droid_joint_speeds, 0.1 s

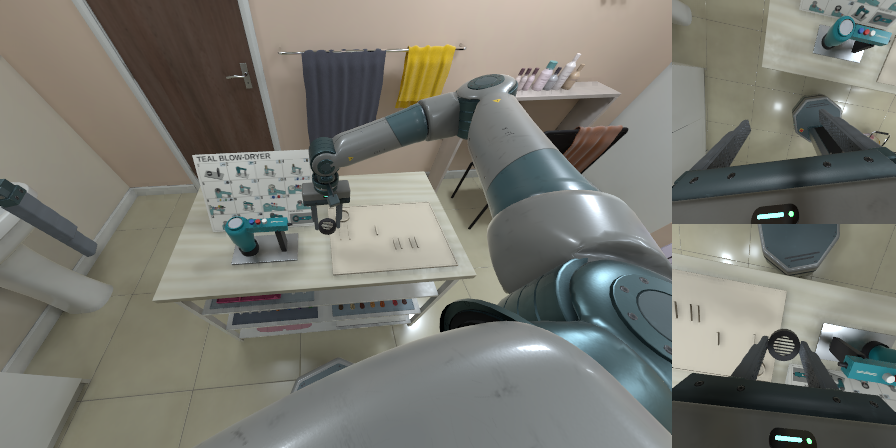R joints 91 39 -109 112 -97 72 -89, 546 -187 1005, 0 0 -100, 30 95 0, 58. L joints -26 130 33 123 121 -71 49, 463 329 1275, 0 0 -100, 0 -100 0, 128. Torso joints 864. Base. Head -24 52. Camera 125 -30 1583, 56 -25 -79, -40 -91 0

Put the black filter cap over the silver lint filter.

[0.08, -0.48, 0.16, -0.43, 0.27, 0.12, -0.62, 0.62, 0.00, 0.00, 0.00, 0.00, 0.00, 0.00, 0.00, 0.00, -0.001, 0.000, 0.000, 0.00, 0.00, 0.00]
